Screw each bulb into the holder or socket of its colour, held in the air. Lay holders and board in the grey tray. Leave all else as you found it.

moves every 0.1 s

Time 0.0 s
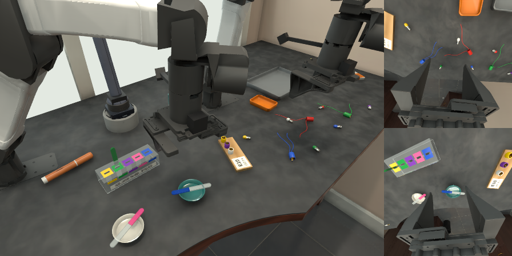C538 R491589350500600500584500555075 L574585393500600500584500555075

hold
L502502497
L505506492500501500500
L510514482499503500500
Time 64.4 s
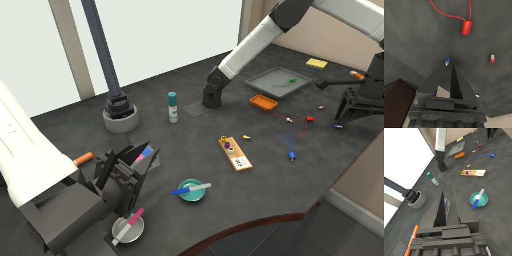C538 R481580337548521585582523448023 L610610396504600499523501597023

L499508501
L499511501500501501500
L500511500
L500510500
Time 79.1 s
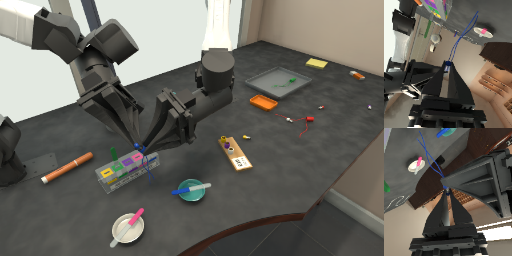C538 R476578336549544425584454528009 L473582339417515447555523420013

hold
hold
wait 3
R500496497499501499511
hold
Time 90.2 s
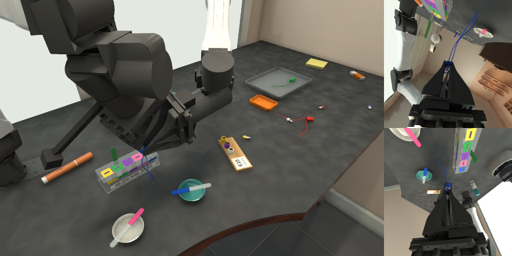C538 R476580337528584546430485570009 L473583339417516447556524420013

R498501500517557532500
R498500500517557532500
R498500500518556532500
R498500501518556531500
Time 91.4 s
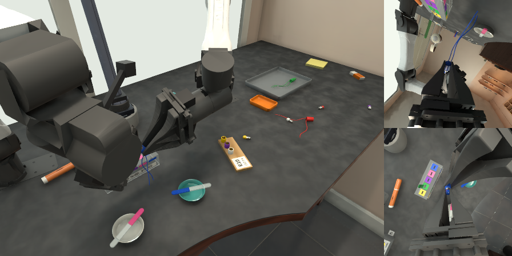C538 R475580336526586545594488469009 L473582339417515447555523420013

R501499500518556529500
R500500500514546524500
R500500499508526514500
hold
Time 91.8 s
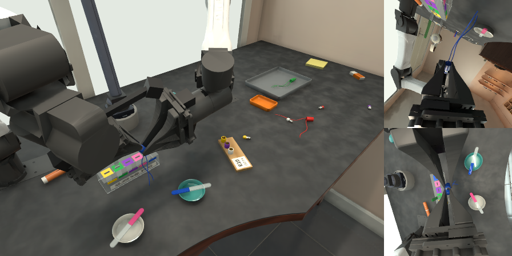C538 R475580337526585546561523424009 L473582339417515447556523420013

R500500500
hold
R500500500500501500514
hold
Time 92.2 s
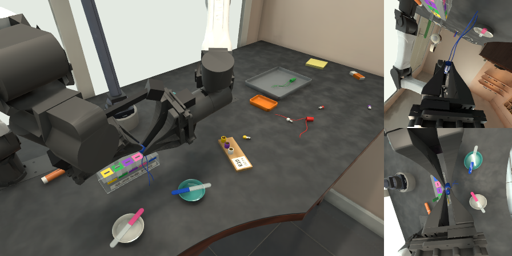C538 R475580337526585546559523423021 L474582338417515446556523420013

hold
hold
R500500500497489494500
R499500500491470484500
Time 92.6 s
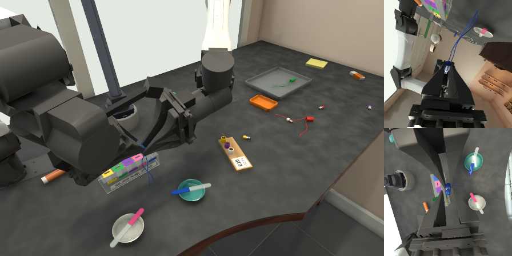C538 R475580337526585546567519428023 L474582338417515446556523420013

R499500501486454476500
R499500500483447472500
R499501500483446471500
R500501499483446471500
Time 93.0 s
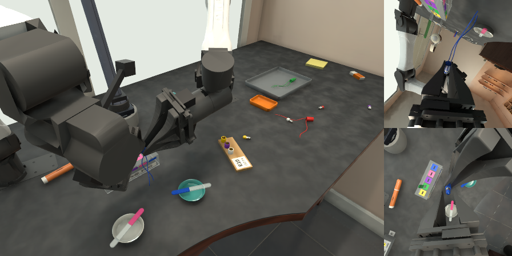C538 R475580337526585545597477487023 L474582338417515446556523420013

R500501500484446471500
R500501500484446471500
R500501500483445470500
R500500500483445470500
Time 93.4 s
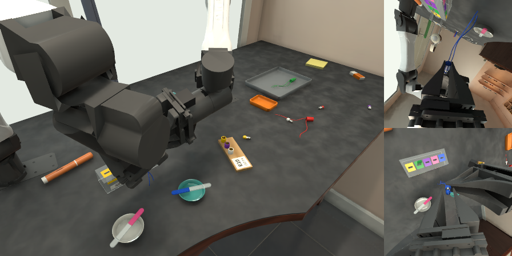C538 R475580337527585545565449557023 L474582338417515446556523420013

R500500499483445471500
R500500500483444470500
R500500500483445470500
R500500500483445470500
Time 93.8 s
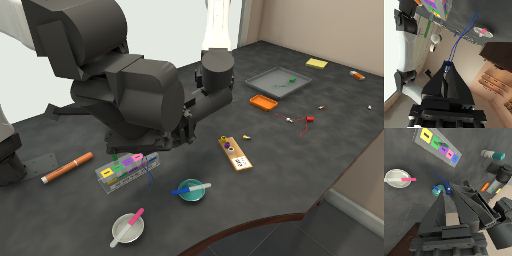C538 R475580337527585546490455589023 L474582338417515446556523420013

R501500500483445470500
R501500499482444470500
R501500499482445470500
R501499499483445470500
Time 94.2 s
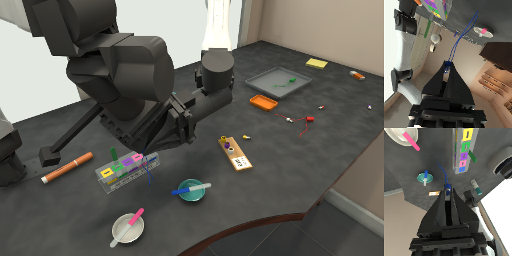C538 R475580337527585546421492561023 L474582338417515446556523420013

R501499500483446470500
R501499500483445470500
R501499500485454475500
R501499501490468482500
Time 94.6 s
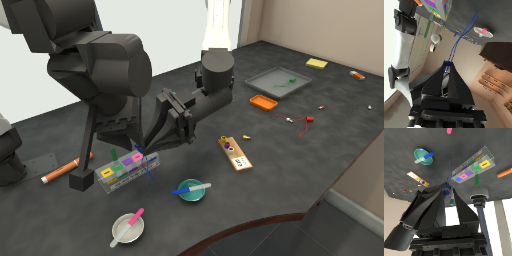C538 R476580337527585546405531499023 L474582338417515446556523420013

R501499501495483490485
hold
hold
hold
